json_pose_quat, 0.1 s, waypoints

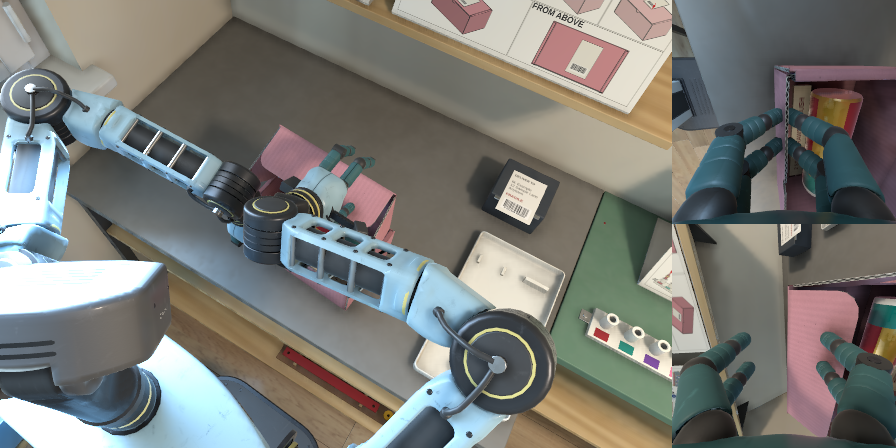R 485 -5 285, 86 -2 -52, -52 0 -86, 72, tips 19 -42 131, 19 46 131, -19 45 131, -19 -42 131. L 392 120 91, 19 0 -98, 98 -2 19, 0, tips 19 6 130, 19 -7 130, -19 -7 130, -19 6 130. Base. Camera 89 -206 940, 42 23 -88, 56 -83 5
{"right": {"position": [0.485, -0.005, 0.285], "rotation": [0.344, -0.611, 0.620, -0.353], "gripper": 0.072, "thumb": [0.019, -0.042, 0.131], "index": [0.019, 0.046, 0.131], "middle": [-0.019, 0.045, 0.131], "ring": [-0.019, -0.042, 0.131]}, "left": {"position": [0.392, 0.120, 0.091], "rotation": [0.067, 0.711, 0.697, 0.066], "gripper": 0.000, "thumb": [0.019, 0.006, 0.130], "index": [0.019, -0.007, 0.130], "middle": [-0.019, -0.007, 0.130], "ring": [-0.019, 0.006, 0.130]}, "base": [0.000, 0.000, 0.000]}

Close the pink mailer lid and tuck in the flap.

{"right": {"position": [0.493, -0.004, 0.278], "rotation": [0.281, -0.642, 0.653, -0.287], "gripper": 0.077, "thumb": [0.019, -0.043, 0.131], "index": [0.019, 0.050, 0.131], "middle": [-0.019, 0.050, 0.131], "ring": [-0.019, -0.043, 0.131]}, "left": {"position": [0.393, 0.120, 0.092], "gripper": 0.001, "thumb": [0.019, -0.016, 0.116], "index": [0.019, 0.025, 0.108], "middle": [-0.019, 0.025, 0.107], "ring": [-0.019, -0.025, 0.107]}, "base": [0.001, 0.000, 0.000]}
